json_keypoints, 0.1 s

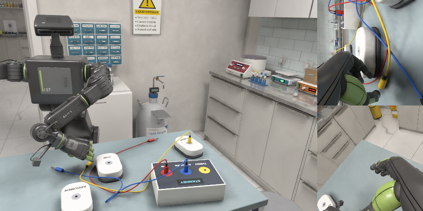R 468 -155 365, 43 70 -57, 66 -68 -32, 96, tips 15 -12 123, 21 106 124, 4 106 125, -13 107 122, -28 104 102. L 480 214 40, -59 24 -77, -37 -93 0, 15, tips 15 -25 125, 15 -68 125, 6 -44 74, -10 -40 66, -21 -40 59. Base. Camera 1367 416 608, -93 9 -35, 9 100 3
{"right": {"points": [416.5, -238.4, 434.2, 430.0, -115.7, 384.1, 506.6, -194.3, 346.5], "thumb": [14.9, -12.1, 123.1], "index": [21.1, 105.7, 124.2], "middle": [3.9, 106.3, 125.3], "ring": [-12.6, 106.7, 121.6], "little": [-28.2, 104.4, 102.2]}, "left": {"points": [551.6, 184.9, 131.7, 473.6, 197.5, 39.7, 486.9, 230.4, 39.8], "thumb": [14.9, -25.5, 124.7], "index": [14.9, -68.4, 125.3], "middle": [6.4, -43.6, 73.7], "ring": [-10.0, -39.8, 66.5], "little": [-21.1, -39.6, 59.3]}, "base": [0.0, 0.0, 0.000]}

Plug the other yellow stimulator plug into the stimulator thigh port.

{"right": {"points": [416.6, -238.3, 434.3, 430.1, -115.7, 383.9, 506.7, -194.3, 346.5]}, "left": {"points": [552.9, 184.5, 129.4, 475.5, 198.4, 37.3, 487.7, 228.6, 37.4], "thumb": [15.4, -30.0, 124.2], "index": [15.3, -65.7, 124.8], "middle": [6.2, -43.9, 73.7], "ring": [-10.1, -39.8, 66.4], "little": [-21.7, -39.7, 58.9]}}
